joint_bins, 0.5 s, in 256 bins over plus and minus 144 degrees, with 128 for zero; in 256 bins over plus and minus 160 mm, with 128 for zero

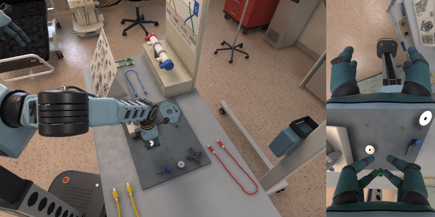R joints 33 139 -79 122 -65 46 -58, 166 -549 108, -1 0 -100, -82 -57 1, 24, tips 18 -20 131, 19 20 131, -19 12 129, -19 -12 129. L joints 105 35 -73 94 -75 115 -26, 446 138 356, 0 0 -100, 0 -100 0, 112, tips 19 66 131, 19 -66 131, -19 -66 131, -19 66 131. Torso joints 736. Base. Camera -233 -677 848, 62 10 -78, 16 -99 0

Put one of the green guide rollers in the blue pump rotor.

118 116 152 120 127 139 144 55 128 128 128 128 128 128 128 128 128 128 128 128 128 128 128 128 128 128 128 255 128 128 128 128 128 128 128 128 128 128 128 128 128 128 128 128
